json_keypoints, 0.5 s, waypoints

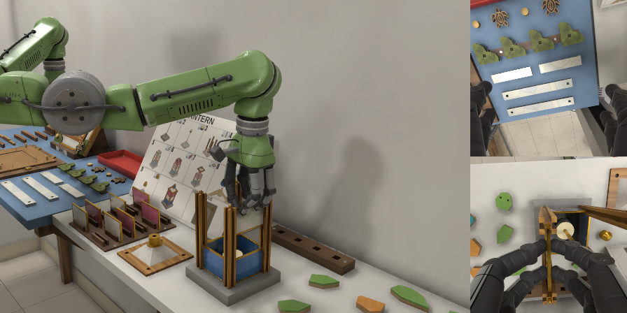R 589 -333 188, 0 6 -100, -21 98 6, 0, tips 18 -7 146, 18 8 146, -18 8 146, -18 -8 146. L 359 401 224, 0 0 -100, 0 -100 0, 126, tips 18 74 147, 18 -74 147, -18 -74 147, -18 74 147. Base. Camera 158 -1080 561, 45 84 -30, 88 -47 1
{"right": {"points": [589.1, -340.2, 308.0, 591.0, -342.4, 187.6, 586.9, -322.9, 188.9], "thumb": [18.3, -7.5, 146.2], "index": [18.4, 8.0, 146.2], "middle": [-18.4, 7.9, 146.3], "ring": [-18.4, -7.6, 146.2]}, "left": {"points": [358.7, 401.2, 344.0, 358.6, 328.2, 224.0, 358.6, 474.3, 224.0], "thumb": [18.4, 74.0, 146.6], "index": [18.4, -74.1, 146.5], "middle": [-18.4, -74.1, 146.5], "ring": [-18.4, 74.1, 146.5]}, "base": [0.0, 0.0, 0.000]}

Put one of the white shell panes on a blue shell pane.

{"right": {"points": [589.6, -345.9, 255.6, 590.9, -342.7, 135.2, 586.7, -323.3, 137.4], "thumb": [18.3, 0.6, 142.4], "index": [18.4, -4.8, 140.2], "middle": [-18.4, -5.1, 140.2], "ring": [-18.4, 5.2, 140.3]}, "left": {"points": [359.3, 400.7, 344.0, 359.0, 327.7, 224.0, 359.1, 473.8, 224.0]}, "base": [0.2, -0.1, 0.000]}
